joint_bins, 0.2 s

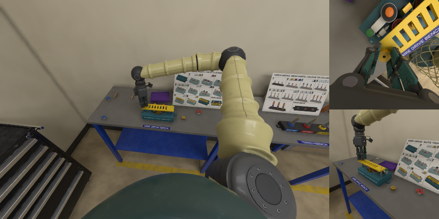R joints 105 54 66 107 -84 -77 -28, 719 -285 132, -1 0 -100, -98 20 1, 24. Torso joints 700. Base. Head -35 45. Camera 117 -47 701, 58 -41 -71, -57 -82 0

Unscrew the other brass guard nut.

129 128 128 129 127 128 51 42 127 128 128 128 128 128
